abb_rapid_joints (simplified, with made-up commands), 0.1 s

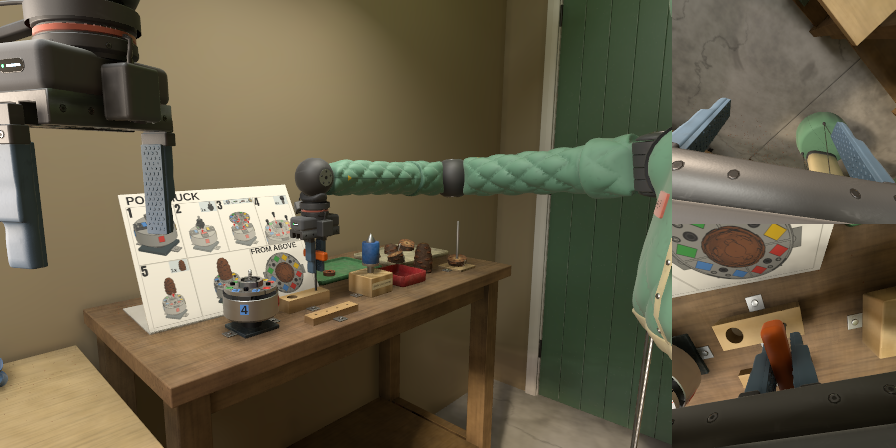R joints 83 39 -83 100 -95 93 -90, 800 -140 87, 0 0 -100, -50 -87 0, 15. L joints -23 122 20 100 118 -80 19, 705 567 295, 0 0 -100, 0 -100 0, 110. Torso joints 633. Base. Camera 447 827 350, 30 -94 -16, -95 -30 -1
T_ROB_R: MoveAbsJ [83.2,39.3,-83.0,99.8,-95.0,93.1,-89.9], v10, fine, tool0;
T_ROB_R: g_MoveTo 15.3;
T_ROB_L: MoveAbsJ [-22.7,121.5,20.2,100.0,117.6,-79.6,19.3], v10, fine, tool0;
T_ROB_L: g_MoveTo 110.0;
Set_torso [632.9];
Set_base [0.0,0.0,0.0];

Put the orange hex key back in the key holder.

T_ROB_R: MoveAbsJ [83.2,39.2,-83.1,99.7,-95.0,93.2,-89.9], v10, fine, tool0;
T_ROB_R: g_MoveTo 55.3;
